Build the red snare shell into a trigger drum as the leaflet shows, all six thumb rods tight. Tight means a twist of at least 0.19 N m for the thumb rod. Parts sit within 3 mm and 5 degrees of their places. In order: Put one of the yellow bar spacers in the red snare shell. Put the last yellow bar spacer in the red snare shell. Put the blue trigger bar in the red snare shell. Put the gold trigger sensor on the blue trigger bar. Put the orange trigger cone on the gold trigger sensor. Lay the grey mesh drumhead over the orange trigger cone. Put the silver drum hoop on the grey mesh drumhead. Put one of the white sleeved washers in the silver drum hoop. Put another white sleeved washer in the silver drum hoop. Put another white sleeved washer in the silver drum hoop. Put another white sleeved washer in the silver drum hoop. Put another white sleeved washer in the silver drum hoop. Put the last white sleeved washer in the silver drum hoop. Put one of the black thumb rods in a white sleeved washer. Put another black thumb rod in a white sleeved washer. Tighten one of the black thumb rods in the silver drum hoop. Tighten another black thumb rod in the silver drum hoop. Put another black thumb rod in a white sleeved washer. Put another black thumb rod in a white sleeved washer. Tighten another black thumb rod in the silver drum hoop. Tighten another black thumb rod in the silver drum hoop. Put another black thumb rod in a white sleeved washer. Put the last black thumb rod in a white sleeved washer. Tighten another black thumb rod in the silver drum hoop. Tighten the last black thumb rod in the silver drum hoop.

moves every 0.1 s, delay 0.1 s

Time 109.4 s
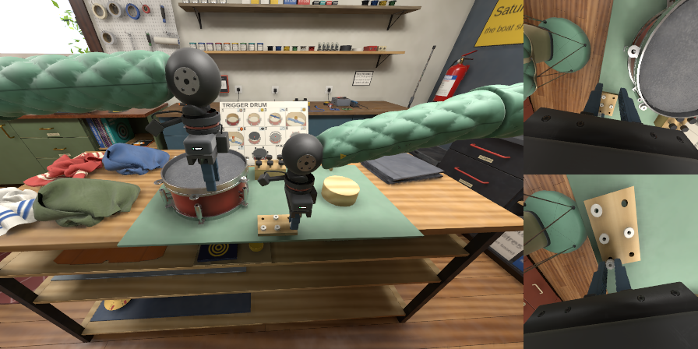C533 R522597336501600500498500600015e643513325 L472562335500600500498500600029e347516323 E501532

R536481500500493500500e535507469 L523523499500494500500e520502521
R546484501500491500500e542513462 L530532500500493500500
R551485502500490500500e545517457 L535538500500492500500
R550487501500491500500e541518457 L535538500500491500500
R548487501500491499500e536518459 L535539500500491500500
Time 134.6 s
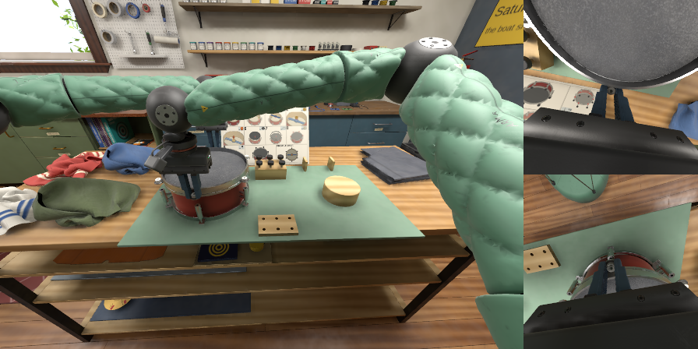C533 R455577342499600500400499497014e580505351 L454577418500600500400500498014e359519334 E501532

hold
R501499499500500500512 L501498499500500500512
hold
hold
hold
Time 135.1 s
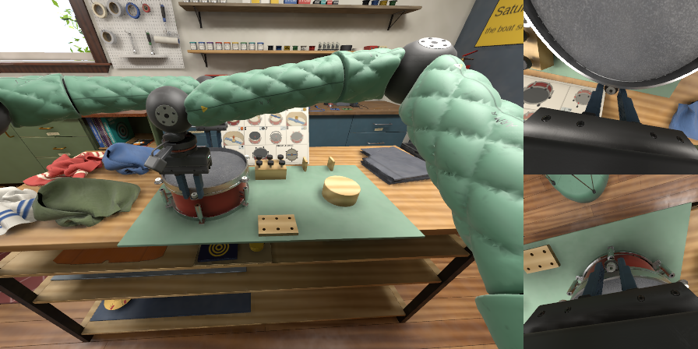C533 R455577342500600500400500497026e580505351 L454577418500600500400500498026e359519334 E501532

R501497499500500500509
R501490499
R502483500
R509482507501498500500e509498498
R518484516501495500500e518502498
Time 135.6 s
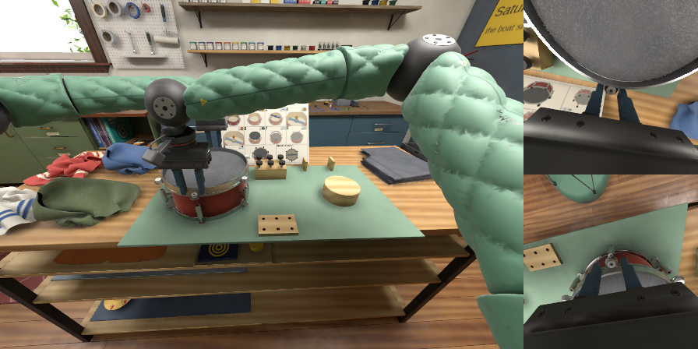C533 R456573342500600500400500497035e580504350 L454577418500600500400500498026e359519334 E501532

R529489527500491500500e528510499
R537493535500489500500
R540497539500488500500 L501499499
R540498539500488500500
R539499538500488500500e532519497
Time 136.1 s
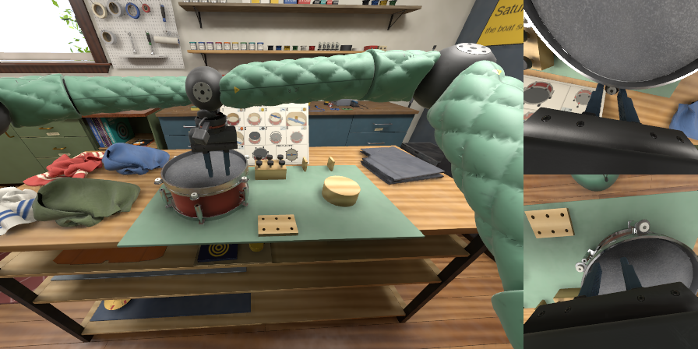C533 R472569359500600500402500479035e595507348 L454577418500600500400500498026e359519334 E501532

R539498538501488499500
R540498539501488499500
R540499538500488500500 L501497499500500500509
R539502538500488500500e525518496 L501491499
R540505538501488500500e522517496 L502484498500499500500
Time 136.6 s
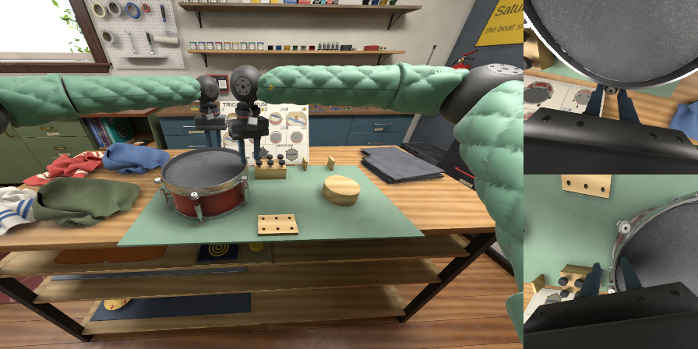C533 R493569379500600500409500458035e613515345 L454576418500600500400500498026e358519334 E501532

R539510537501488500500e520520497 L507479492500496500500
R538515536500488500500e519523498 L514480485500492500500
R536517535500489500500e513522500 L522482477500488501500
R535518534501490500500 L527484472500485501500
R528515527501492500500 L531487468500483500500
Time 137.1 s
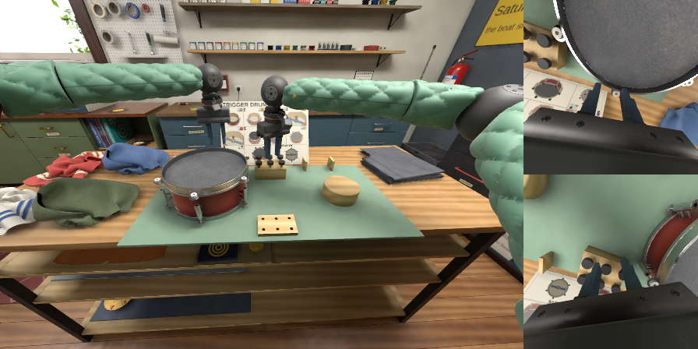C533 R512577399500600500420499440035e624524342 L460567411500600500401500484035e359514332 E501532

R521511519501494500500 L530488468500482500500e513488504
R512507512501496499500 L529489469499483500500e514487504
R507503506500498500500 L525491473499485500500e513490505
R503501502500499500500 L518493480500489499500e510495505
R502501501 L512495487500493499500
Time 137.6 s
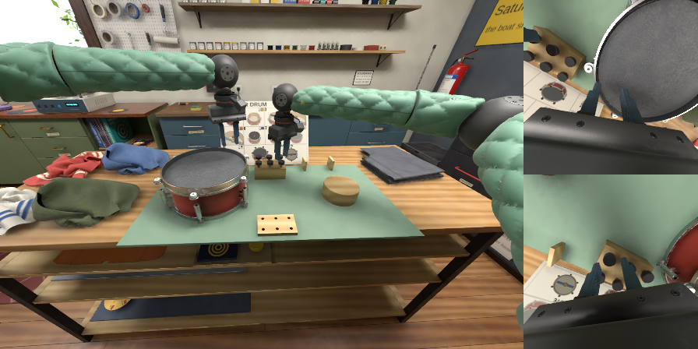C533 R520582407500600500425500434035e628529341 L474562396500600500410500456035e364506332 E501532

L506497493500497500500
hold
L500499499
hold
hold
hold
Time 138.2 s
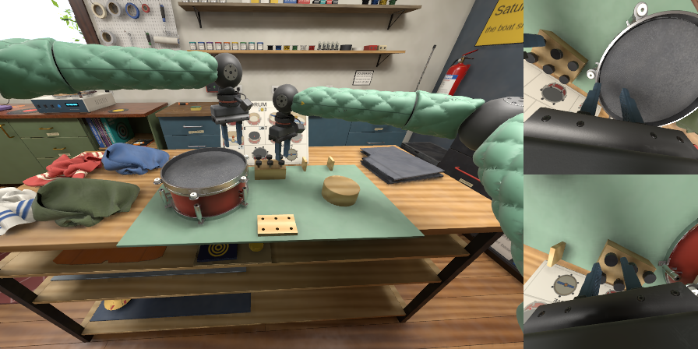C533 R520582407500600500425500433035e628529341 L476562394500600500412500453035e365504332 E501532

L500498499
R500498499
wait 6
R500505498
R500511498
R500514498 L500499499
R501511499
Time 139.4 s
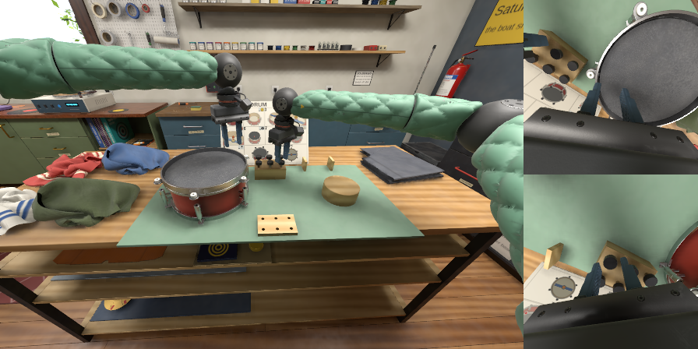C533 R520585407500600500425500433035e628531341 L476562394500600500412500453035e365504332 E501532

R501506499
hold
hold
R500499498500500500465
hold
hold
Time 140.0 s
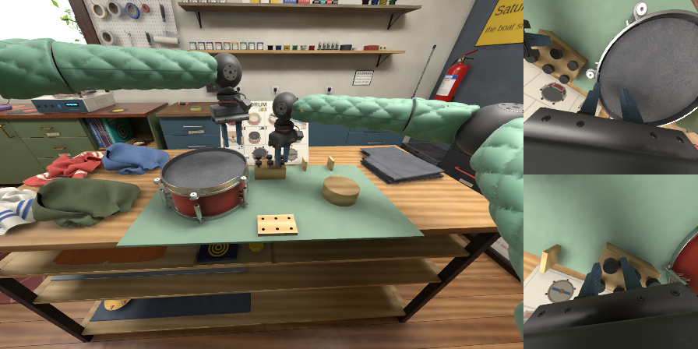C533 R520588407500600500425500433034e629532341 L476562394500600500412500453035e365505332 E501532

hold
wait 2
R500490499
R500481499
R500471499e494489501
R501466499e494486500
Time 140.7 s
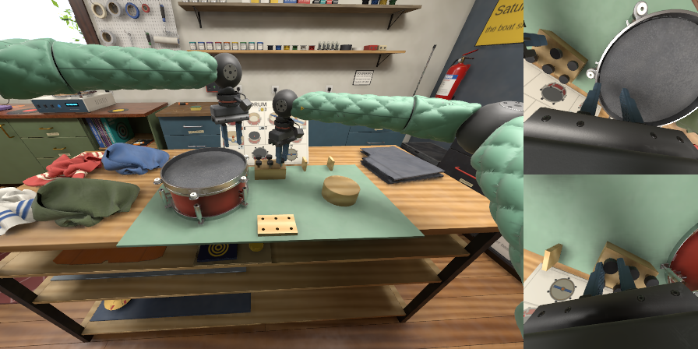C533 R520585407500600500425500433024e628531341 L476562394500600500412500453035e365505332 E501532

R506468497e498489498
R513474495e505494495
R525478491500502500500e516497489 L505500502500497500500
R537480487500503500500e525498483 L510502505500494500500
R545483484500503500500e531502479 L517506508500490500500
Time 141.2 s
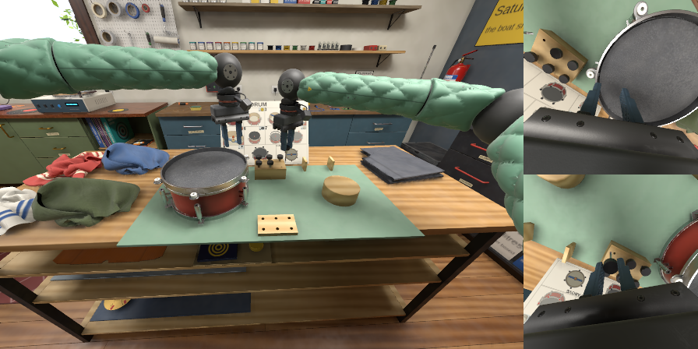C533 R526570405500600500425500434024e633524337 L476562394500600500413500451035e366504332 E501532

R547484483500503500500e533503476 L522508512500486500500
R543486484500503500500e529503477 L526510515500484500500
R539488486499503500500e524503480 L527511516500483500500
R528491490 L526511515500483500500
R517493493500501500500 L524512514501484500500
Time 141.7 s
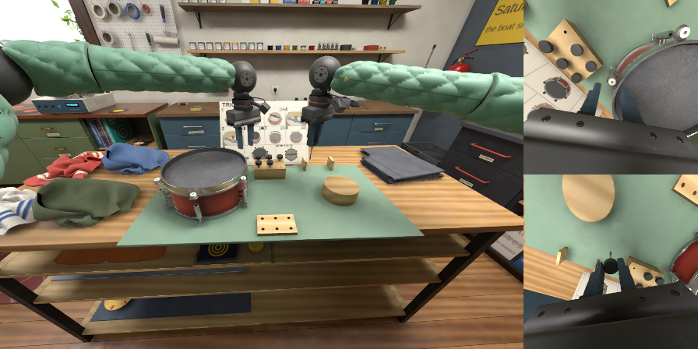C533 R548563397500600500421500438024e649524323 L487567401500600499427499432035e376503339 E501532

R507496495 L519517512501487500500
R501497497500500499500 L513522508500490500500e519510514
R498498499 L508523504500494499500e514512512
L503520502
L500512500501499500500
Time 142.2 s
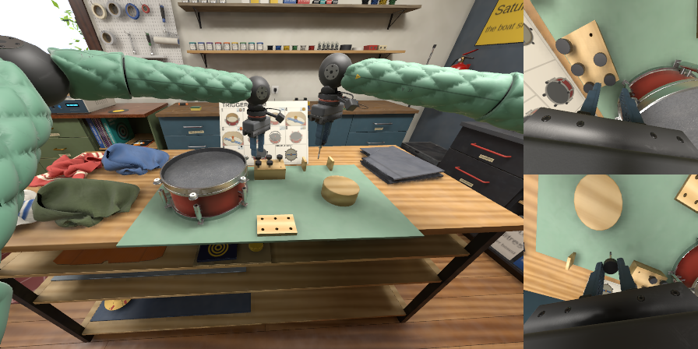C533 R552562396500600500421500439024e652524320 L497577406500600499443499418035e386505345 E501532

L500507498
L500503498
hold
L498500499
hold
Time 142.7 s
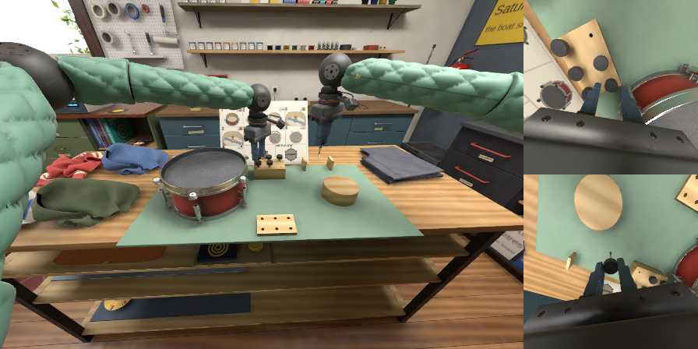C533 R552562396500600500421500439024e652524320 L497582407500600500444500417035e387507346 E501532

L499499499
hold
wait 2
L498499499
R498498499
hold
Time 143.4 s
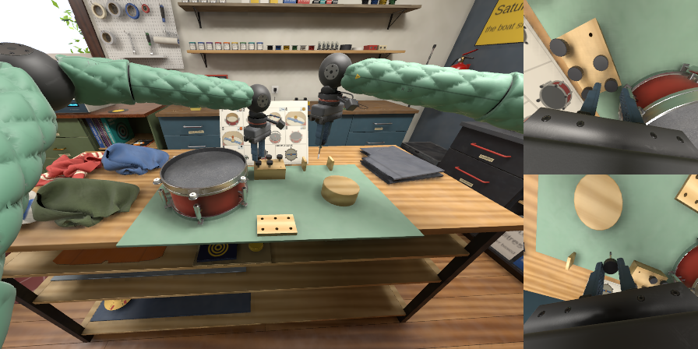C533 R552562396500600500421500439024e652524320 L497582407500600500444500417035e387507346 E501532

hold
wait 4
L499504498
L499511498
L500514498
L500512499
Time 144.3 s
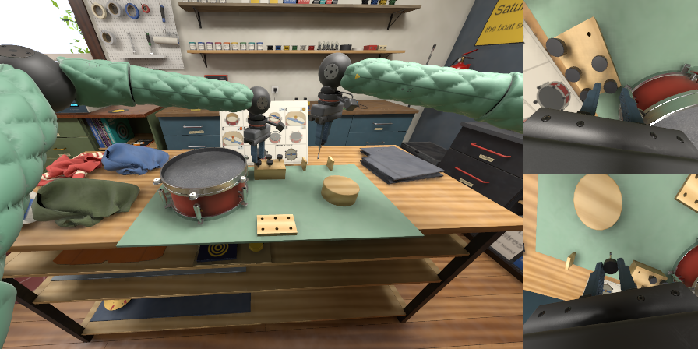C533 R552562396500600500421500439024e652524320 L497584406500600500444500417035e386509347 E501532

hold
L499500499
L499498498500500499465
hold
L499499499500500500500
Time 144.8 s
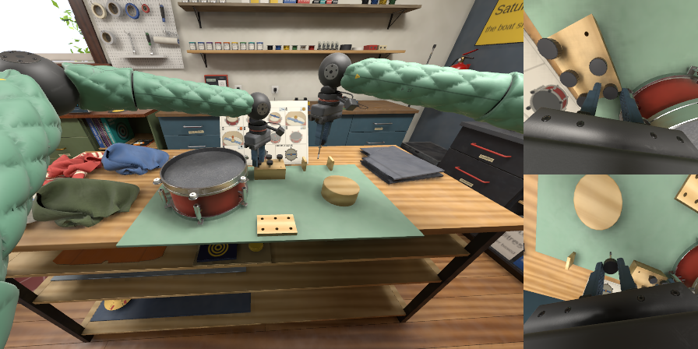C533 R552562396500600500421500439024e652524320 L497588406500600500444500417035e386510348 E501532

hold
hold
hold
L499490499e505498502
L499479499e505494500
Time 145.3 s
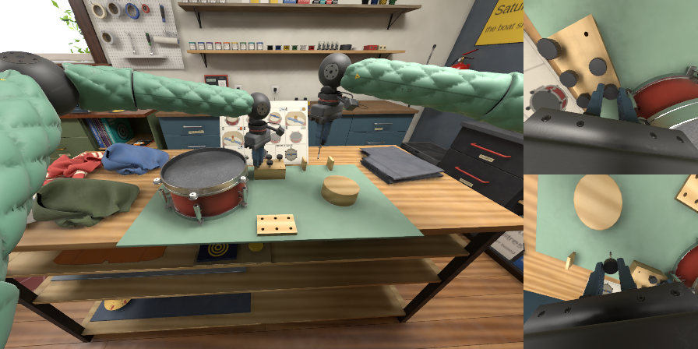C533 R552562396500600500421500439024e652524320 L497588406500600500444500417025e386510348 E501532

L499466499e505490498
R498498497 L498458499e503489496
R491497494500498500500 L490452498500497500500e498486492
R482496490500496500500 L481452497500493500500e491486489
R469494485500493500500 L475457496500491500500e487488487
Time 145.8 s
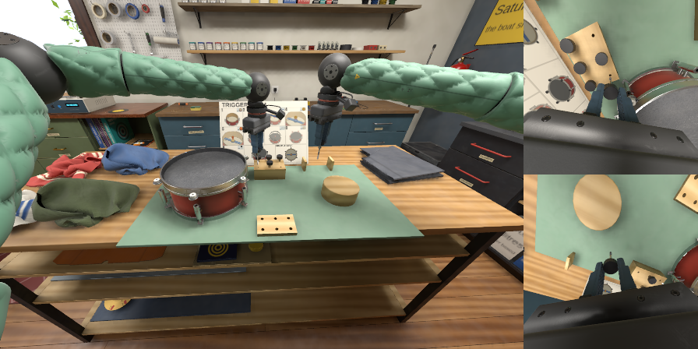C533 R551562395500600500421500438024e651524320 L496571406500600500445500416025e385503344 E501532

R459492480500491500500 L473463496500491500500e487490488
R453493476500489500500 L472473496500490500500e486494488
R452492474500488500500 L468482496500488500500e483498489
R451493473500488500500 L461490494500486500500e476502486
R450492473500488500500 L453494493500483500500e470503482
